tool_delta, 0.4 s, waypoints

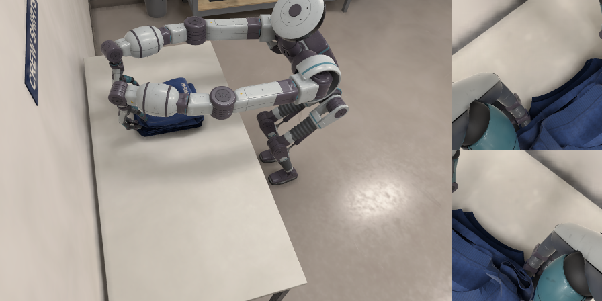R -395 1410 1352, 65 74 19, -67 67 -31, 28, tips 21 34 153, 30 82 155, 6 82 154. L -333 1412 1148, 65 73 20, 72 -68 15, 28, tips 21 -34 153, 30 -82 155, 6 -83 154. Base. Camera 1509, 5 82 57, 100 -6 0

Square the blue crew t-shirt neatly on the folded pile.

R498524476491499500501t500500500i500500500m500500500 L499476477509499500499t500500500m500501500 B500500500
